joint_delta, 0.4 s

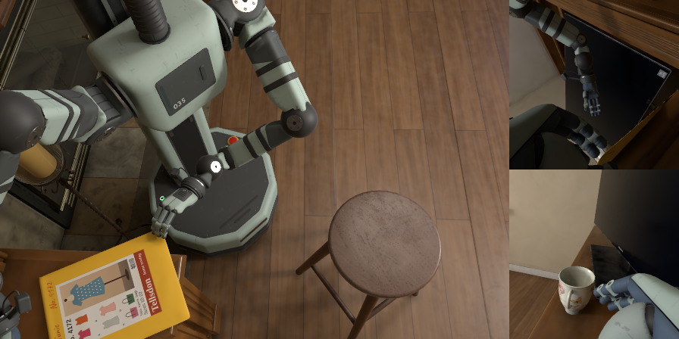R joints 153 15 -69 106 -51 5 35, 449 -548 999, 57 30 -77, 51 -86 4, 81, tips 13 -11 103, 18 89 104, 3 90 105, -10 90 102. L joints 62 -5 48 102 -63 21 -134, 277 -259 805, 28 -85 -45, -14 43 -89, 16, tips 13 -25 104, 18 -53 105, 4 -53 105, -10 -53 102. Torso joints 606. Camera 716 -238 1768, -37 24 -90, 66 74 -8

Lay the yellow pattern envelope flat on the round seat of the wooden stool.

Rt500500500r500499500 L500500500500501500500492t499496500i500505500m500505500r500508500
